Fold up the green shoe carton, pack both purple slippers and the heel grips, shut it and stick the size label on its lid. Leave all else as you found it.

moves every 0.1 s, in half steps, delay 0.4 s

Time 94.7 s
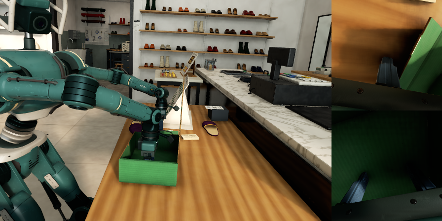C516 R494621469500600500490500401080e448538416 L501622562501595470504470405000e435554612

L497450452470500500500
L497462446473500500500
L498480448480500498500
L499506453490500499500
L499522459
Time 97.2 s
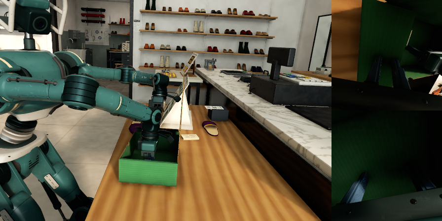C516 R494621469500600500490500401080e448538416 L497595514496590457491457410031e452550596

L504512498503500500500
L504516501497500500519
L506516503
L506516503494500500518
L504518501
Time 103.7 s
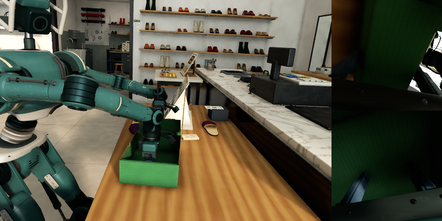C516 R495621468500600500489500401080e448538415 L497597513496556417497417444107e442562604

hold
L503492494493502502500
L503482494490502502500
L503482494
L501496499
hold
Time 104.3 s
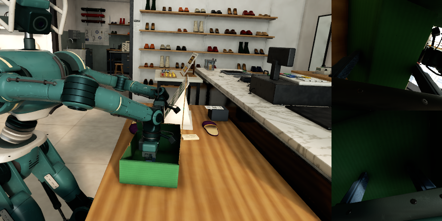C516 R495621468500600500489500401080e448538415 L497597509494558418495418443108e444562602

hold
hold
R503502500 L503502500500500500500
hold
hold
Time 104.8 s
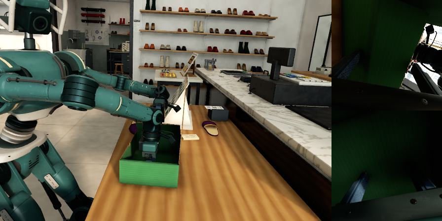C516 R495621468500600500489500401080e448538415 L497594509493554416495416446107e443562603

hold
hold
R497512500
R494522500
L503502497497496500500
L505502494493492502500
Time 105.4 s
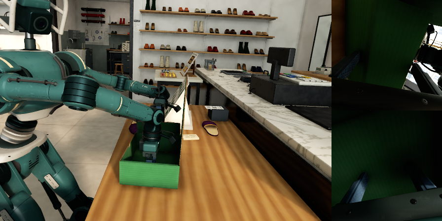C516 R495621468500600500489500401080e448538415 L497594509493555417495416446107e443562603

L505500491492490500500
L505498491492490500500
hold
hold
L504508501499502501488
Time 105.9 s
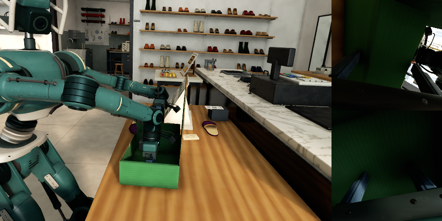C516 R495621468501600500489500401080e448538415 L498594508497552414498414448107e442563603

L506512503497502500476
L507514504497502500500
L506512503497504500483
R494524500 L503514497507504501500
L502516491517504499495
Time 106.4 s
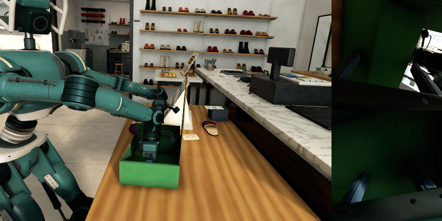C516 R495621468501600500489500401080e448538415 L498595508498549413499413451095e442564604

L502518491523506499500
L501518490523506499497
L501518493520504499500
L501518493518502500497
L501518493518502500500
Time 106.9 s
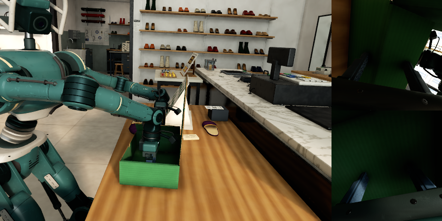C516 R495621468501600500489500401080e448538415 L499598508495558419496419442074e445563601

L501518493518502498493
L501520493518502498500
L501524490520500499495
L501526490521500500500
L501524490523502499494
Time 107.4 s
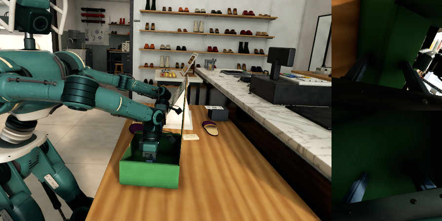C516 R495621468501600500489500401080e448538415 L499603508494573432494432427062e449560598

L500526492524500497500
L501526490525500499490
L500530494530500500490
L500532492531502498490e526486462
L500536497534502498490e527484457
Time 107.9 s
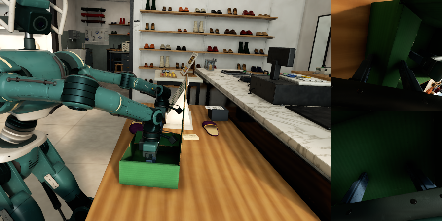C516 R495621468501600500489500401080e448538415 L499607508496586450493450414052e453556593

L501536499531500495490
L505532497523500489492
L511526497516498482494
L517526496512498478500
L521526497511498475494
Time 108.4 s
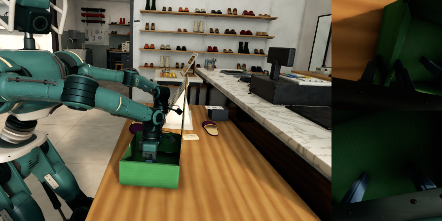C516 R495621468501600500489500401080e448538415 L499612510499598480492480402031e460551584

L523526499513498474500
L523524499511498475490
L517520502505500486484
L511518502498500493500
L510518501
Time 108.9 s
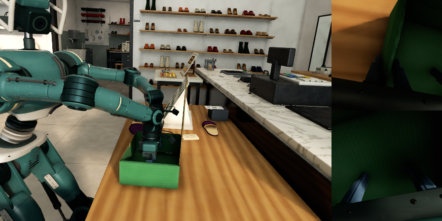C516 R495621468501600500489500401080e448538415 L502615510519598495491497400024e461550581

L509518502503498497500
L510520504505498497500
L510520504508496497497
L509522505511496499500
L509524505513496498500
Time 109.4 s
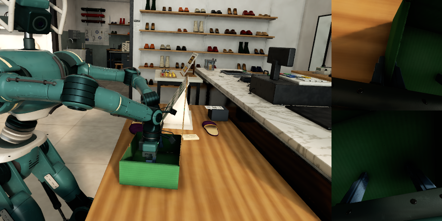C516 R495621468502600500489500401080e448538415 L503616512525597497491499400009e461550582

L509524505513496498500
hold
hold
L509534505
L507544507
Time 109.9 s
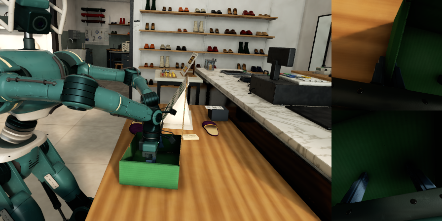C516 R495621468502600500489500401080e448538415 L503616512526597500491502400009e462550581

L506554508
L505562510511496499508
L501568511514494502500
L499562510
L499556510510496501508
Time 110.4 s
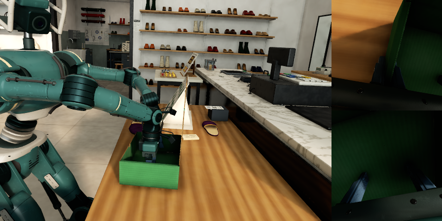C516 R495621468502600500489500401080e448539415 L503617512527596498491501400010e461550581

L500554508
hold
hold
hold
R500468497 L502532507506498500524
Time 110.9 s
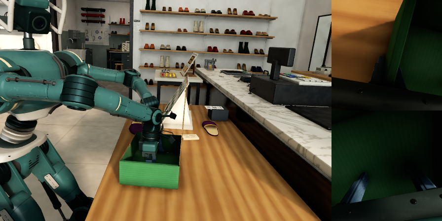C516 R495621468502600500489500401080e448539416 L503621512526597500492503400011e462552580

R504412493499498504520 L503514503500498500539
R508374485500498497500 L507490501497500497500
R494380476500498494500 L508464500497500495500
R470404452499498486500 L505420497498500496500
R446422428499498475500e434428406 L497384497499500499540
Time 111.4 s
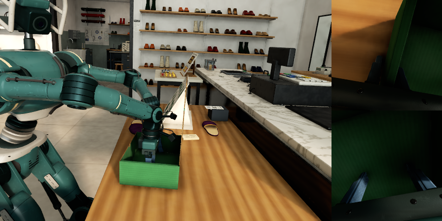C516 R495612467500600500489500401081e447534414 L503621512524597500491502400029e461552580

R433434416497500470500 L473384500499500499540
R435444420498500472500 L445402504500500500540
R460468451499500483500 L421414507500500500532
R486492482 L411426506
L444462506
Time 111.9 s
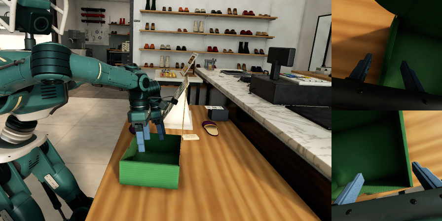C516 R485586452518598498491500400100e432515393 L501598512526597497491499400068e461542584

L480490504
L497502500
hold
hold
hold
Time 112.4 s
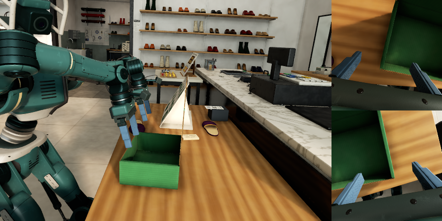C516 R480582446526597498491500400100e425513385 L485583514526596497491500400100e457535589

R497500500 L499502499
L497500497
hold
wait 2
R459472477
R415442454
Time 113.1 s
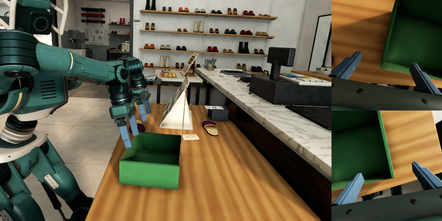C516 R480582446525597497491500400100e425513385 L485583513526597497491500400100e458535589

R399432448
R407440451e406494446
R443464471
R481490491
R499500499
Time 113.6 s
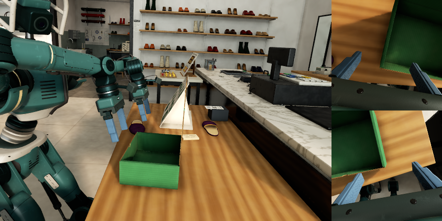C516 R465572437526597498491500400100e411511375 L485583513526597497491500400100e458535589

hold
hold
hold
hold
R500500500
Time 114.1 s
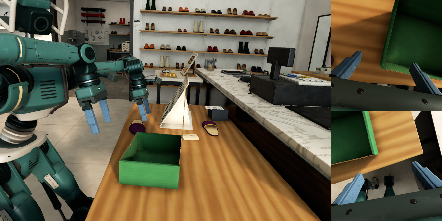C516 R458567434526597498491500400100e403511371 L485583513526597497491500400100e458535589

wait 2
B500502501
B501506506
B503513513
B504520520
B505525525
B506529529
B506533532
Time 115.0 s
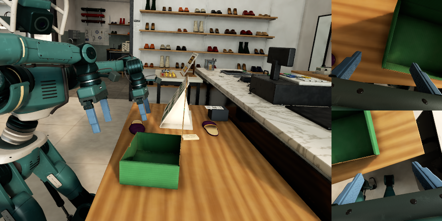C516 R460567438526597498493500400100e406510375 L485583518526597498493500400100e457535593

B506533532
B506532532
B506530530
B505528528
B504523523
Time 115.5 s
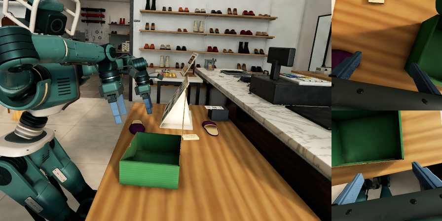C516 R471567465525597501504500400100e425510396 L487583547526597501504499400100e450535618

B503517517
R500500497 B502511511
hold
B502504504
B505509509
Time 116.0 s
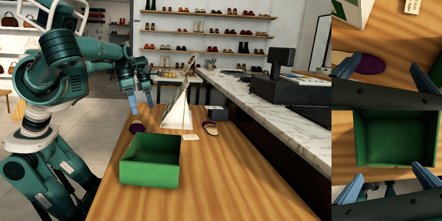C516 R478567488525597503514500401100e439510415 L486583572526597503514499401100e442535639

B508517517
B510524524
B513529528
B514531531
B514532533
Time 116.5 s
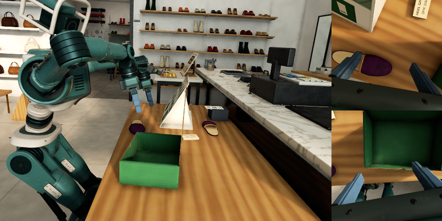C516 R481567497525597504518500402100e444510423 L486583581526597504517500402100e440535647

B514533533
B514531531
B513528528
B510523523
B507517517
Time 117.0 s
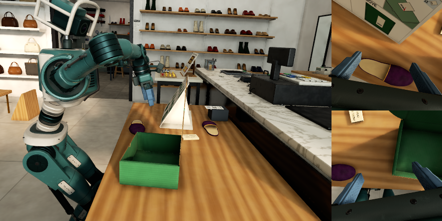C516 R489567528524597507529500404100e462510449 L484583612525597507529500404100e431535671

B505510511
B503504505
B504504505
B508511512
B514519522
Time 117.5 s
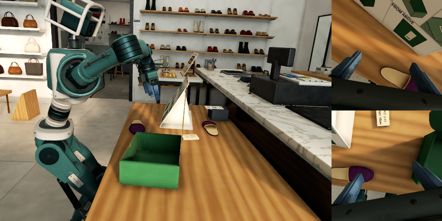C516 R493567549524597509537499407100e472510469 L481583632524597509537499407100e423535687

B519526529
B523530533
B524532535
B524533537
B523531535
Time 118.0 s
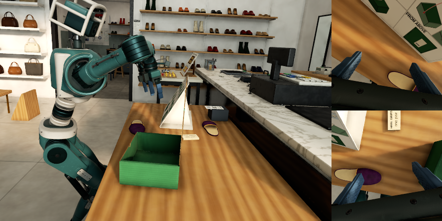C516 R497567564523597511543500410100e481510483 L480583647524597511542500409100e418535698

B521528531
B517522526
B511515518
B506508510
hold
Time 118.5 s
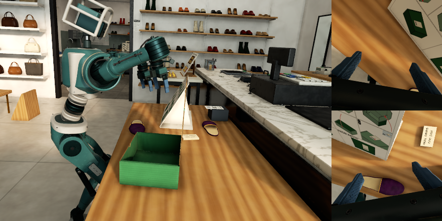C516 R502567600522597513554500416100e497510517 L474583679522597513554499416100e406535722

hold
hold
hold
hold
hold
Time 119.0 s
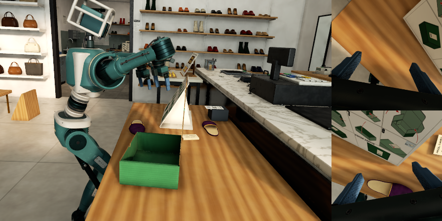C516 R503567609521597514557500418100e501510526 L472583687521597514557499418100e402535727

hold
R529466470509520505510
R559432440516542512500
R571424429519548515500
R576430436519550515500
R588448455518548516500e484512473
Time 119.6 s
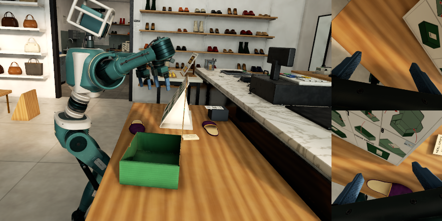C516 R503566608521597515556501417100e499512522 L472583687521597514557499418100e402535727

R603466472517548517500
R615486488517548517500
R626498500517548517500
R631502504514548518500
R628502504514548518500e530484559
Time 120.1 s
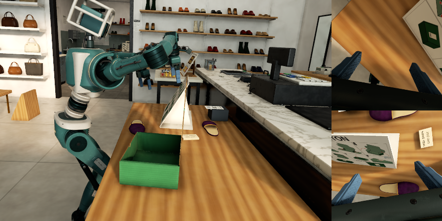C516 R525548592515596525512523403110e494517510 L472583687522597514557499418100e402535727

R622502504515546516500e531484568
R616502505515544516500
R595520510512542519500
R575544518513544522500
R540578530513546525500
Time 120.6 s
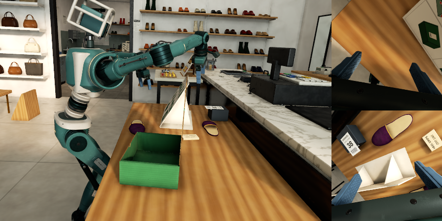C516 R559546591510594534463535414110e502515524 L472583687521597514557500418100e402535727

R506606538511544526500
R490622542511544526500
R484624542511544526500
R484622542513544528500e510542504
R485622540513544528500e510548509
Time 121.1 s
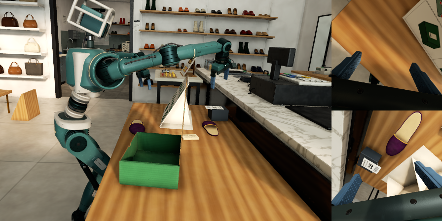C516 R578559596506591542424531442110e509522539 L472583687521597514557500418100e402535727

R485622540512544529500e511556518
R487618539513544528500e510554522
R490584526508532518500e508540515
R496532510
R500502500501502501500
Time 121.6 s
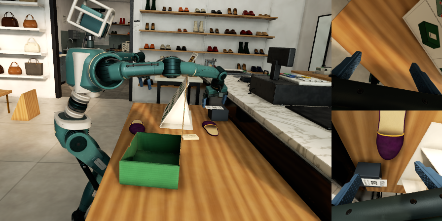C516 R575593608501586550402511482110e512536540 L472583687522597514557500418100e402535727

hold
R500500500500498500500
R502520513499496499500
R509548529500494500500
R509562526
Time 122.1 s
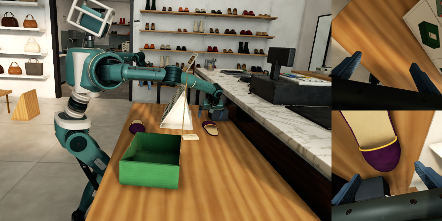C516 R574607612501584555400500502110e512541542 L472583687522597514557500418100e402535727

R503558511
R503536500
R500514500
R500502500499500499500
R499502499499500499496
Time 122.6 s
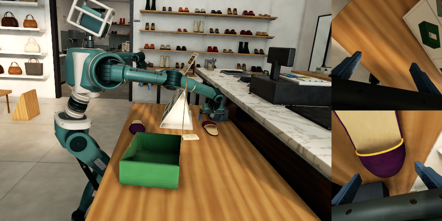C516 R575617617499584555400499498110e513549551 L472583687521597514557500418100e403535727

R499502499500500500500
R500502500500500500496
R503502500500500500496
hold
R501502499500500500496
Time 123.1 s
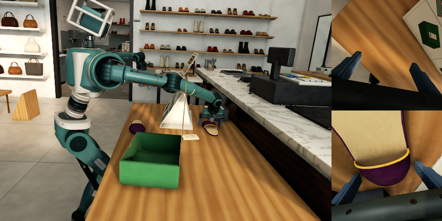C516 R575620617499584555400500498106e513550551 L472583687522597514557500418100e402535727

hold
R500502500500500500496
hold
R500502500500500500496
hold
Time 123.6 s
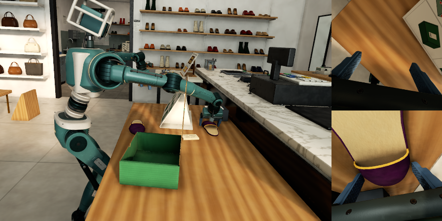C516 R575620617499584555400500498098e513550551 L472583687521597514557500418100e402535727

R500502500499500499496
hold
R500502500500500500496
hold
hold
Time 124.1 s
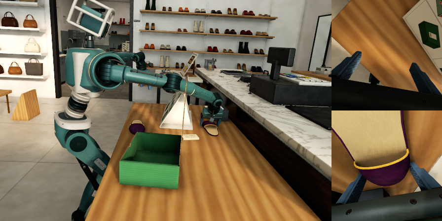C516 R575620617499584555400500498088e513550551 L472583687521597514557500418100e402535727

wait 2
R501448501
R504394498
R513372488
R520384478
R523390475e499448499
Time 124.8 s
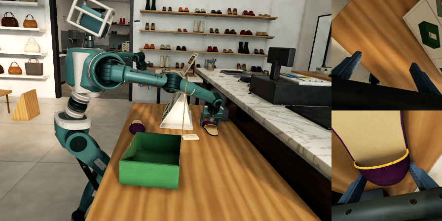C516 R575617617499584554400500498087e513548550 L472583687521597514557500418100e402535727

R517388478
R500386492
R475392504
R447402514
R426412520
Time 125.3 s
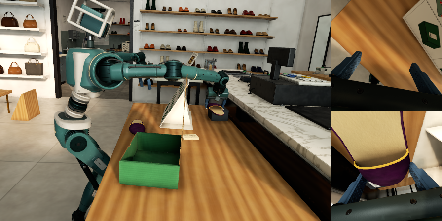C516 R579584611499584555400500498087e513532546 L472583687521597514557500418100e403535727

R434410516
R445404513e481452483
R431414514
R406434515501500501500
R386462508
